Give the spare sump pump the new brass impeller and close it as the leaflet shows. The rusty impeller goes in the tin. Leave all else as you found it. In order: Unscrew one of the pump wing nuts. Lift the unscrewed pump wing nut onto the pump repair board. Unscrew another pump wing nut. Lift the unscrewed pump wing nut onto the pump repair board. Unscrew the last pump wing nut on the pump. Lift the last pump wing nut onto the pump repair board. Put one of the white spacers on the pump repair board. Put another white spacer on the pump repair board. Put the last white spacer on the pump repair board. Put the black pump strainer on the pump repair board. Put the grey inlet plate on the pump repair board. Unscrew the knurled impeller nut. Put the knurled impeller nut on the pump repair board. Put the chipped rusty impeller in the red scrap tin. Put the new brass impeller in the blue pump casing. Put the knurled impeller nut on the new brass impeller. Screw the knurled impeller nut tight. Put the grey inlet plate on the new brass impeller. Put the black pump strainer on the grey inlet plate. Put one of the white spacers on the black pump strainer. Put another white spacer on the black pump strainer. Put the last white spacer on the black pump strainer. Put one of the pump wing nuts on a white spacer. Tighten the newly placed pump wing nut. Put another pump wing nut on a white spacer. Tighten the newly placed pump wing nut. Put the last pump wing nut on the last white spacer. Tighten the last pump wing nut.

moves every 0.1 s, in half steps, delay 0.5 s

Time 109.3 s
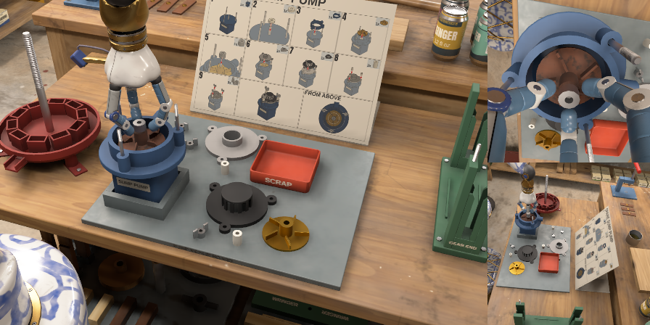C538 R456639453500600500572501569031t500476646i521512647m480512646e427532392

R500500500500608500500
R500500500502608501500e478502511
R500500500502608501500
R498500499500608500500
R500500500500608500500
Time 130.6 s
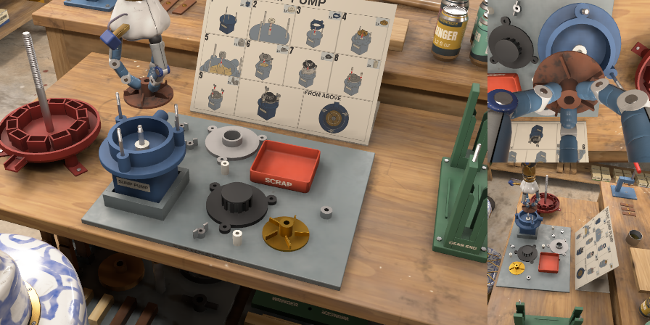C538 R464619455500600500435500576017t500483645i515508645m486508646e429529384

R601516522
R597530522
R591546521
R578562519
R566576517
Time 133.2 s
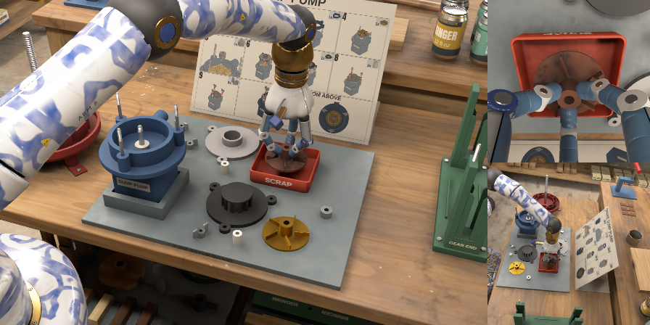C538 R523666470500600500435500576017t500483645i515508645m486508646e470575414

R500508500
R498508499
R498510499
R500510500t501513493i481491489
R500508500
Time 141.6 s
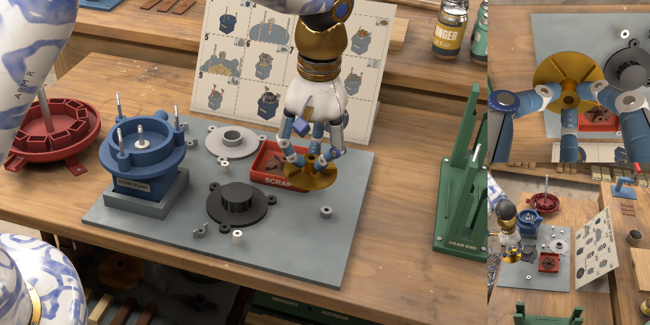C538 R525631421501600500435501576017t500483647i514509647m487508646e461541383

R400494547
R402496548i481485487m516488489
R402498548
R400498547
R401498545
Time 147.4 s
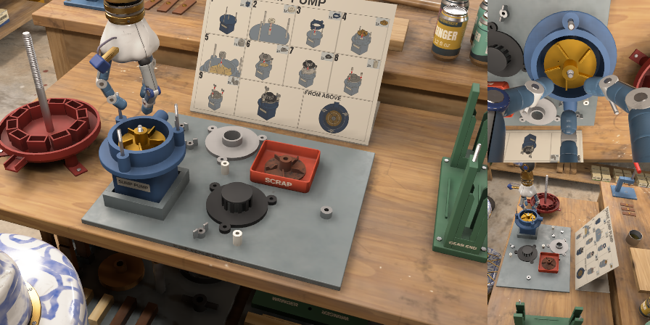C538 R457626453500600501434499575036t500474647i523513647m477513647e431529384

R604500479498474499500
R606500479500474500500
R607502478501476498500
R604506479499476497500
R603514480499474497500
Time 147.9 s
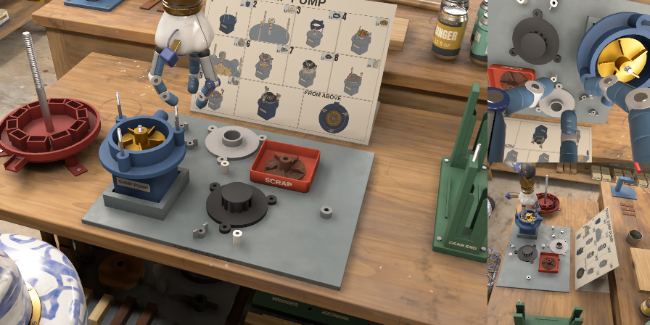C538 R481623449500600500421500562036t500474647i523513647m477513647e438531384

R603526480501474498500
R596542481501476498500
R585558484501476498500
R570576487501474498500
R556588489499474497500
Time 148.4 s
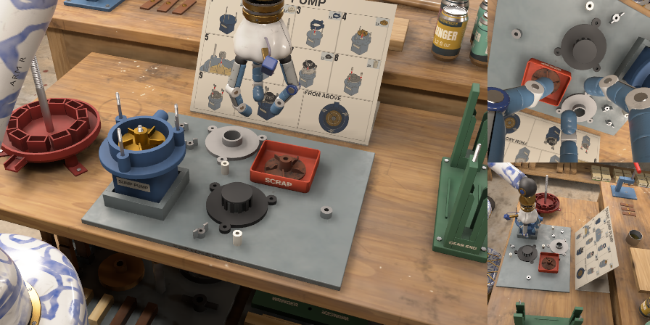C538 R511624443499600499409499541036t500474647i523513647m477513647e453538387

R540598494500474496500
R524604497502476496500
R512606499501480498500
R504604502501482498500
R498584504501488498500
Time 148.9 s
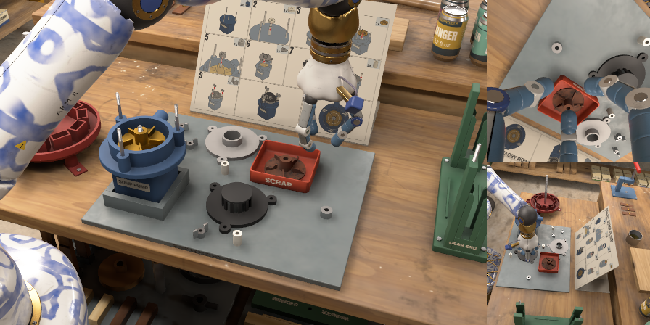C538 R534639438499600500401499517036t500474647i523513647m477513647e471553390

R496556503
R497528501
hold
hold
hold
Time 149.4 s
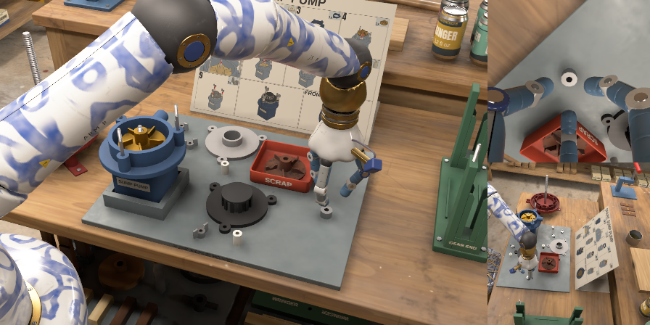C538 R539667438499600500400499497036t500474647i523513647m477513647e481567393

R499502502
R499504502
R500506500
R500508500
R500510500
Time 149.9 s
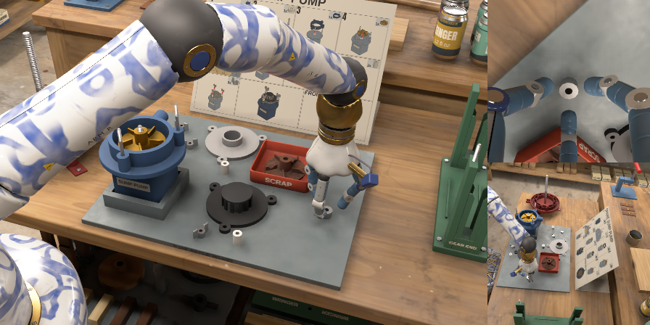C538 R539673438500600500400500496036t500474647i523513647m477513647e483570394

R500510500
R500510500
R500510500
R498508499
hold
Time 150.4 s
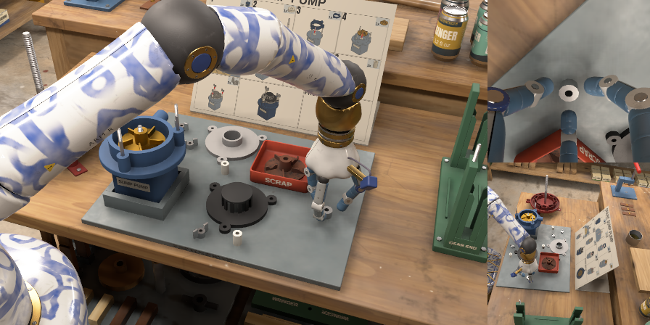C538 R539674438500600500400500496036t500474647i523513647m477513647e483571394

R500500500
hold
hold
Rt500507500i494497500m505497500
Rt500512500i489494500m510495500
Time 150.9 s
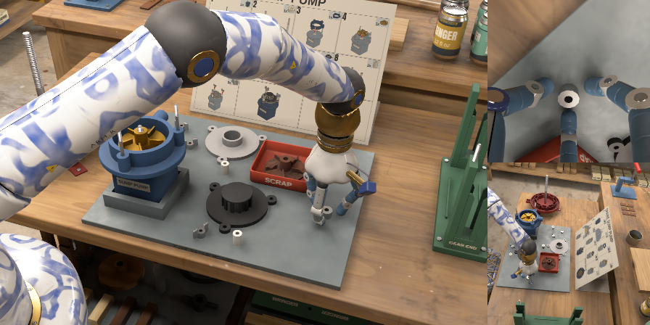C538 R539677438500600500400500496036t500474647i523513647m477513647e484572394

Rt500512500i489494500m510494500
Rt500506500i494497500m505497500
Rt500502499i497498499
Rt500508496i491494495m509495495
R500492500t500513493i484491490m515491491
R500476500t500514493i483490490m516491490
R500450500t500515492i481489488m519489488
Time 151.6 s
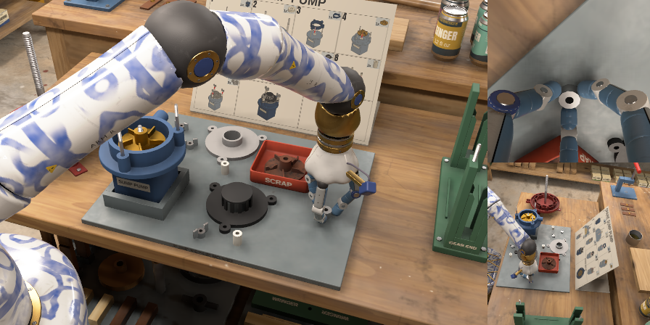C538 R539677438500600500400500497018t500484647i515509648m484509647e484572394

R498422499500496500500t500516491i480489487m520488487
R498406499500490500500i479489487
R496400500500484500500
R487398502499478502500
R478398504499476502500t500515492
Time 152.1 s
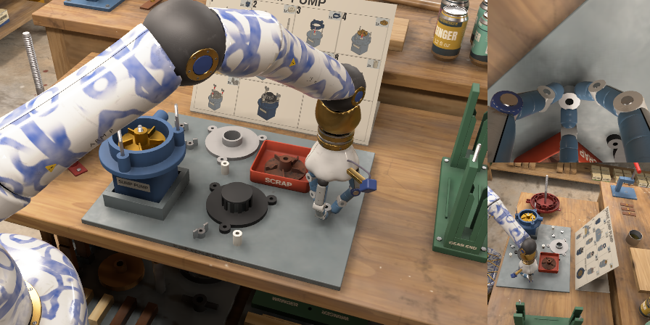C538 R539675438500600500400500497015t500486647i514508647m486509647e483571394

R465404506500476500500
R450412509500474500500
R434424513499474502500
R419440516497476501500e445450493
R409456517499476502500e440452493
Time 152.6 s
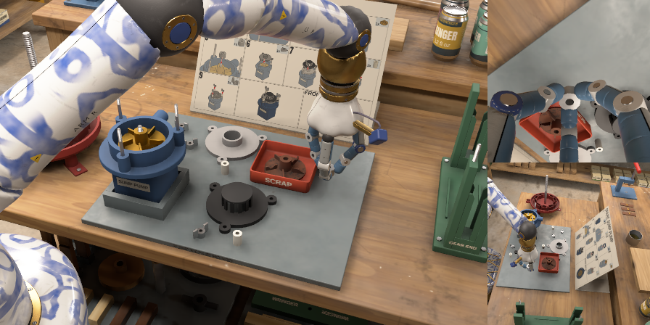C538 R537650438500600500401500485014t500486646i513507646m486509646e477559390

R401470520499476502500
R398482521499476502500
R398492521499474502500
R398498521499474502500i479490487
R397500520499476502500
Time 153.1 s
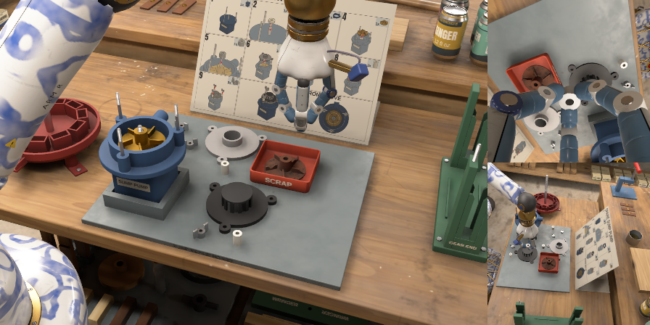C538 R522627441501600500408501462014t500486646i513507646m486509646e465545385

R397500520499476502500
R397500520499476502500
R398500521499476502500
R398500521499476502500
R411506518501480503500
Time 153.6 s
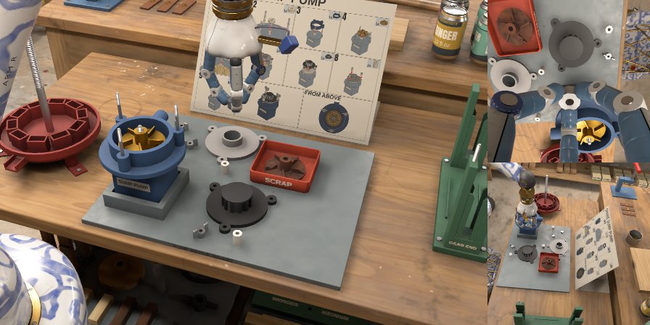C538 R495623446501600500419501441014t500486646i513507646m486509646e449534382

R432518513501486503500
R457530509499492502500
R482538504
R496534500
R500516500
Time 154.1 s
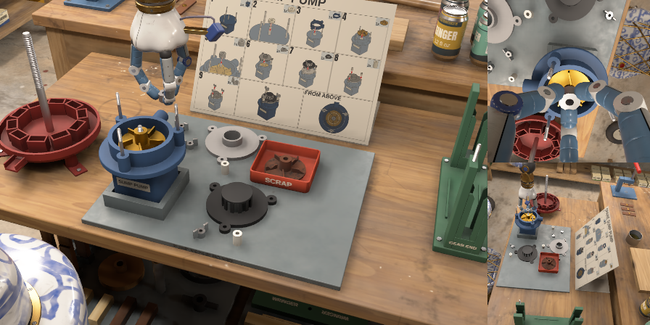C538 R466623451501600500435500424014t500486646i513508646m486509646e438530380

hold
hold
hold
R500502500
R502506501
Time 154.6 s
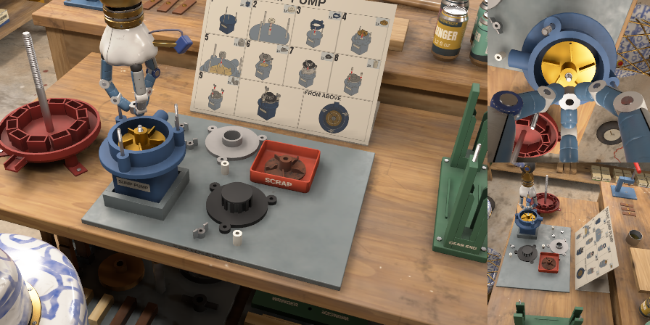C538 R455631453500600499441500419014t500486646i513508646m486509646e437530383

R503510499
R501510498
R500510500
R502510501
R502510501
R500510500
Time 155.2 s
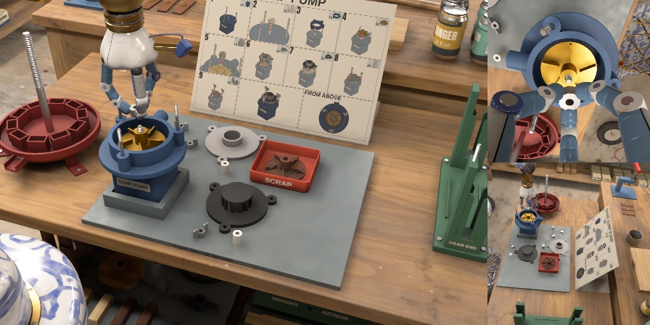C538 R455632453500600500441500420014t500486646i513508646m486509646e438531383

R500512500t500515493i479491488m521488487
R501512498
R501510498
R502508501503500499500
R501508503
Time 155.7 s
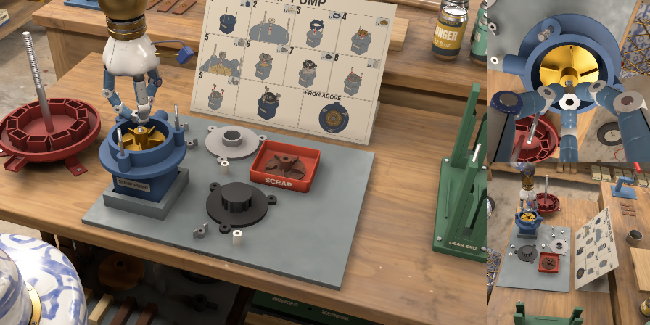C538 R456635453500600500441500420014t500486646i513508646m486509646e439531385

R500508500
R500506500
hold
hold
R498502499500514500500
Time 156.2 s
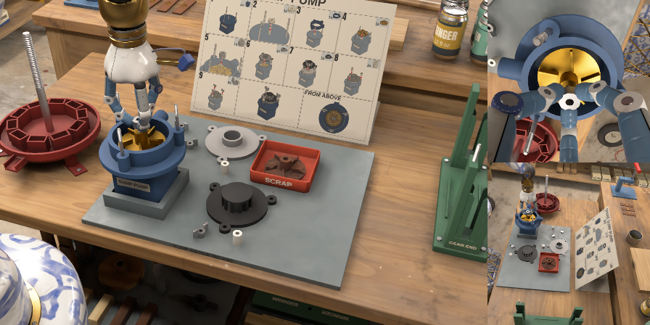C538 R456638453500600500441500420014t500486647i513508646m485509646e440532386

R498502499500532500500
R496502498499552502500
R496502498499570502500
R496502500500590500500
R496502500500606500500
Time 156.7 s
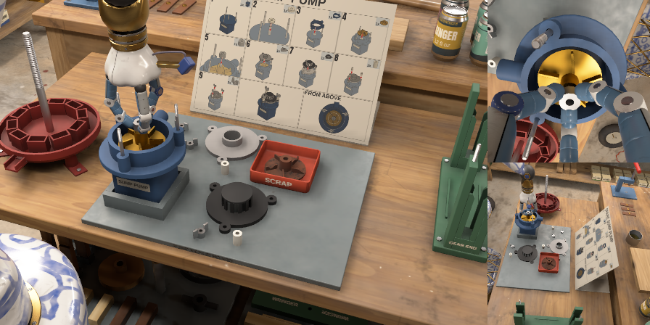C538 R456639453500600501439501420014t500486646i513508647m486509646e440532386

R497502501501614503500
R497502501501616503500
R497502501502616501500
R497502501500616500500
R498500504499616502500
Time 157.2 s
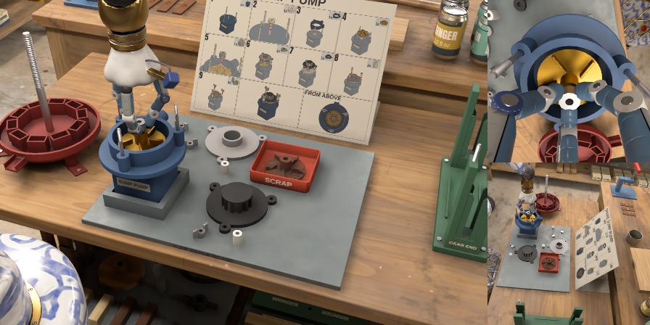C538 R456639453500600500404501473014t500486647i513508647m486509646e438532387

R498502504501616503500
R499502502502616501500
R499500502502616501500
R501502503502616501500
R501502503501616503500
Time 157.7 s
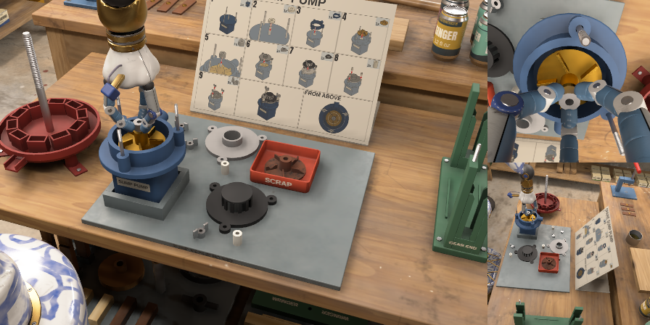C538 R456639453501600500432500574014t500486647i513507647m486509646e433531388

R501502503501616503500t499515492i478492488m521487486
R502502501502616501500
R502502501500616500500
R502502501500616500500
R503502499502616501500
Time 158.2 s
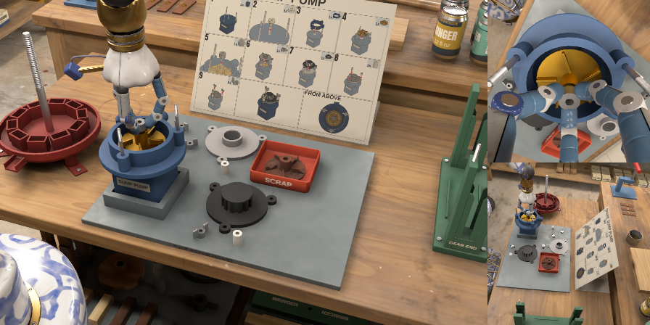C538 R455639453500600500535500594014t500486647i513507647m486509646e430531390

R501502498502616501500
R501502498501616503500
R501502498499616502500
R501502498499616502500
R499502497500616500500
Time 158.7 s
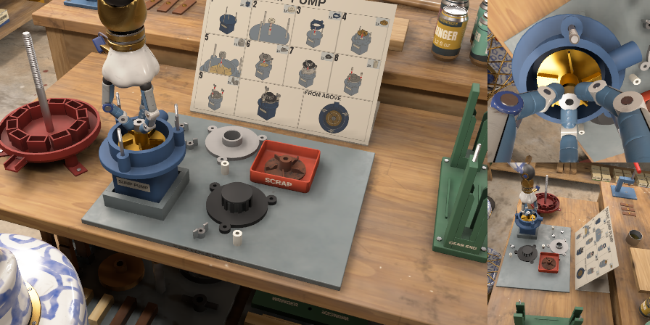C538 R455639453500600500599500512014t500486647i513508647m486508646e426531392

R499502497500616500500
R499502497499608502500
R497502496499568502500
R497502496500524500500
hold
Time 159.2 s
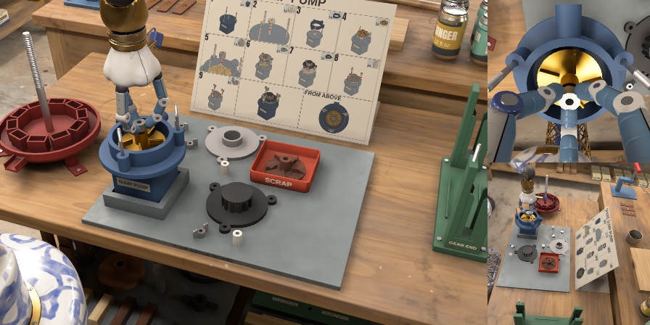C538 R456639453500600501555501417014t500486647i513508647m486509646e422532393

hold
R500500500500500500500
hold
hold
hold
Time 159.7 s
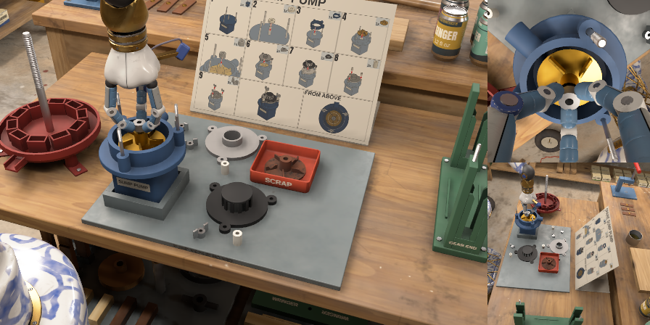C538 R456639453500600501495501400014t500486647i513508647m486508646e419532395

R496500498t500509496i486495494m513492493
R496502498499498502500t500502499i497499499m502499499
R496502498499496502500t500499500i501500500m499500500
R496502498498494499500t500499500i501501500m499501500
R496502498498482499500t500499500i501501500m498501500
R498502499500464500500t500498499i501502499m498502500
R500500500500434500500t500493499i505504499m494504500
R500500500500406500500t500492499i506504499m496502500
R500498500500394500500t500495500i504502500
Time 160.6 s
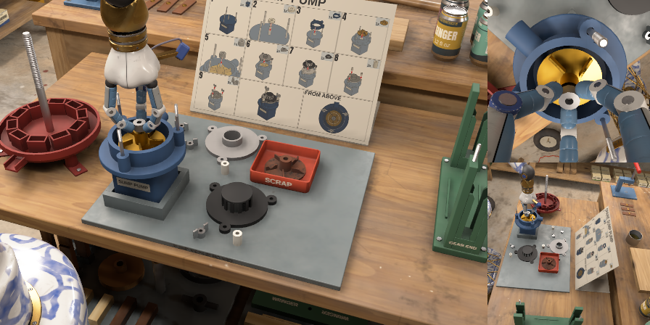C538 R456639453500600500497500400018t500484647i515508647m485509646e419532395

R501498498501392498500t500499500
R501500498501390498500
R500500500498390499500
R502500501498392499500
R500500500500392500500
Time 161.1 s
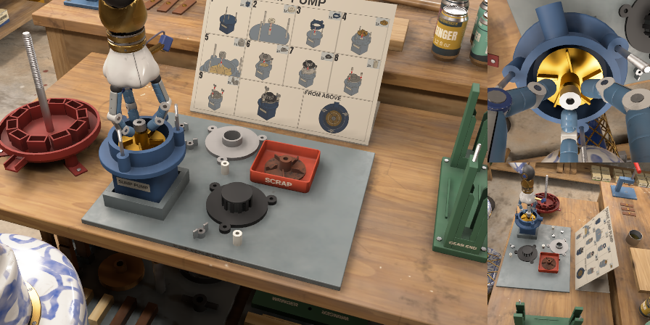C538 R455640453500600500554500416031t500476646i520512646m480512646e421532394

R500498500500392500500
R500498500500392500500
R500500500500392500500
R501500498499392497500
R500500500499392497500
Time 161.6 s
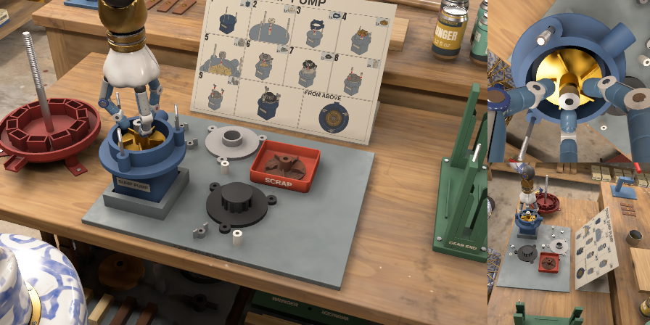C538 R455640453500600500600500504032t500476646i521512647m480512646e425531392

R500498500500392500500
R502498501500392500500
R500500500498392499500
R500500500499392497500
R500500500499392497500
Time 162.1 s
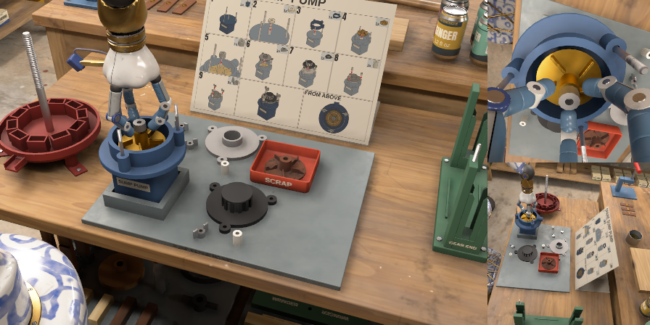C538 R455639453500600500547500588032t500476646i521512647m480512646e428531390

R501500498498392499500
R500500500498390499500
R500500500500390500500
R500498500500392500500
R501500498498392499500
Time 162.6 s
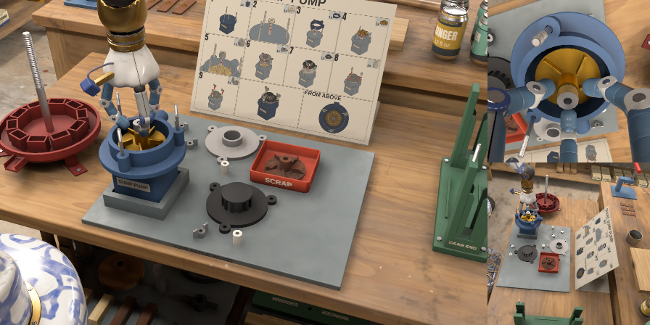C538 R455639453500600500448500585032t500476646i521512647m480512646e432531389

R500500500498392499500
R500500500500392500500
R500500500501400498500
R500500500501438498500
R500498500500480500500
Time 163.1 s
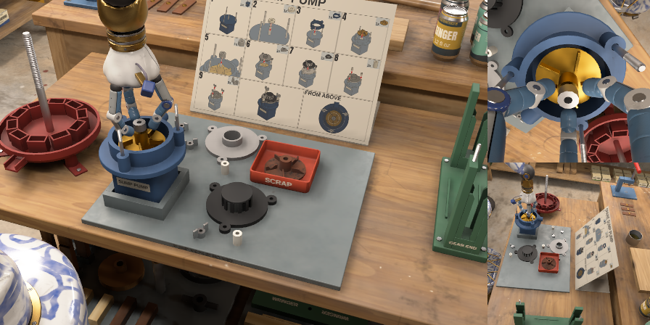C538 R455639453500600500400500497032t500476646i521512647m480512646e436532387

hold
R501500498500500500500
hold
Rt500502500i498499500m502499500
R500500500500502500500t500508500i493496500m507496500
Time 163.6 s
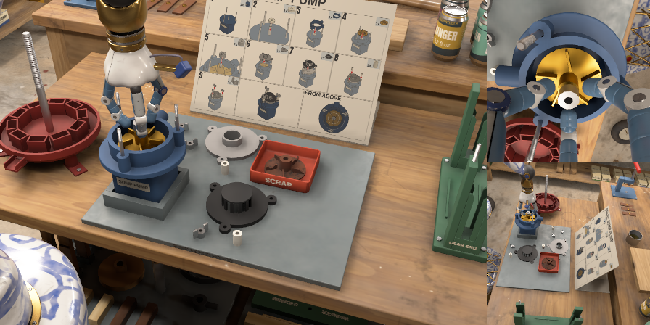C538 R455639453500600500432500427032t500476646i521512647m480512646e439532386

Rt500505500i497498500m503499500
R500498500500506500500t500505498i493496497m507496497
R500498500500512500500t500510495i487492493m513493493
R500500500500524500500t500515493i481489489m519489489
R500500500500542500500t500514493
R500498500500570500500
R500498500502596501500t500511495i485494492m514490492
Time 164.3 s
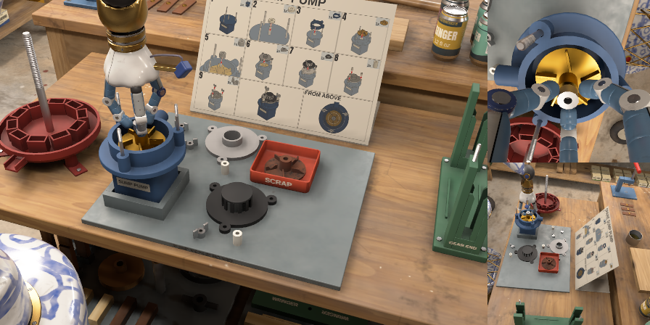C538 R455639453500600500432500427022t500481647i517510647m484509647e439532386

R500498500502606501500t500513494i483493491m516489490
R500498500501606503500
R500500500499608502500
R500500500500608500500
R500498500500606500500
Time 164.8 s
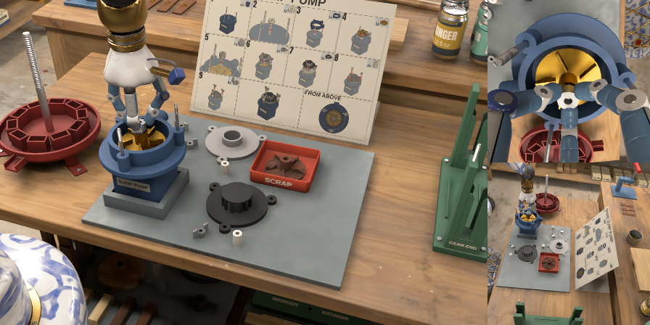C538 R455639453500600500411500455015t500484645i514506645m487508645e438532387

R500498500502608501500
R500500500502608501500
R500498500501608503500
R500498500501608503500
R501500498500608500500i483494490m516488489
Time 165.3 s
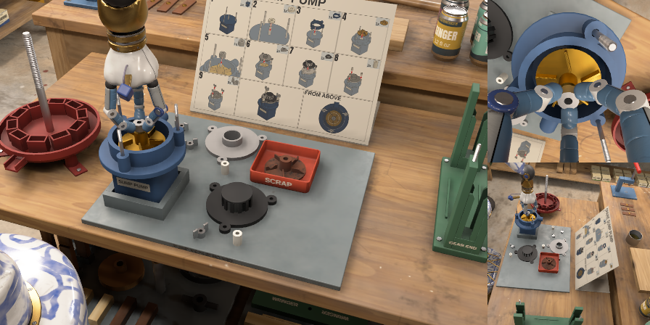C538 R455639453500600500415500553015t500484645i514507645m487508645e434531388

R501500498500608500500
R500498500502608501500
R500498500502608501500
R501500498501608503500
R501500498501606503500
